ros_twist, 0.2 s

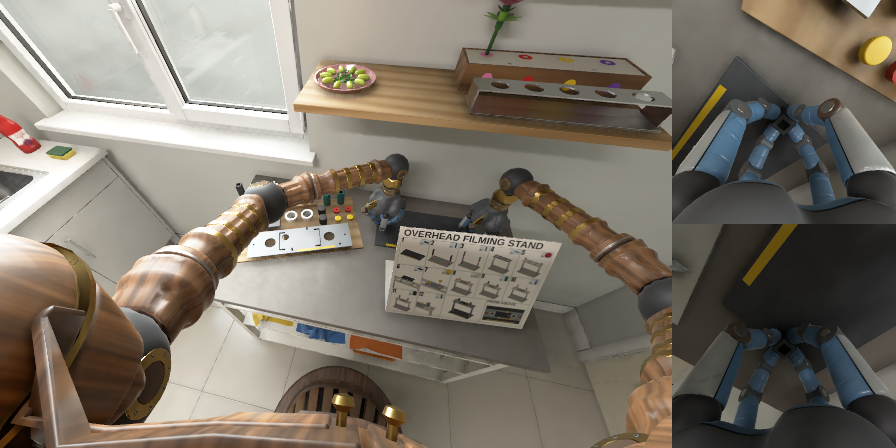R 755 -393 26, 0 1 -100, 100 2 0, 19, tips 0 -20 177, 20 0 177, 0 19 177, -19 0 177. L 750 -42 26, 0 0 -100, -2 100 0, 19, tips 0 20 177, 21 0 177, 0 -19 177, -18 0 176. Base. Camera 115 12 808, 60 13 -79, 21 -98 0

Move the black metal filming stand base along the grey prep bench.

right_twist: {linear: {x: 0.003, y: -0.001, z: 0.045}, angular: {x: 0.00, y: 0.00, z: 0.00}}
right_gripper: {position: 0.004}
right_thumb: {thumb_x: 0.000, thumb_y: 0.000, thumb_z: 0.000}
right_index: {index_x: 0.000, index_y: 0.000, index_z: 0.000}
right_middle: {middle_x: 0.000, middle_y: 0.000, middle_z: 0.000}
right_ring: {ring_x: 0.000, ring_y: 0.000, ring_z: 0.000}
left_twist: {linear: {x: 0.003, y: -0.001, z: 0.043}, angular: {x: 0.00, y: 0.00, z: 0.00}}
left_gripper: {position: 0.004}
left_thumb: {thumb_x: 0.000, thumb_y: 0.000, thumb_z: 0.000}
left_index: {index_x: 0.000, index_y: 0.000, index_z: 0.000}
left_middle: {middle_x: 0.000, middle_y: 0.000, middle_z: 0.000}
left_ring: {ring_x: 0.000, ring_y: 0.000, ring_z: 0.000}
cmd_vel: {linear: {x: 0.000, y: 0.000}, angular: {z: 0.00}}
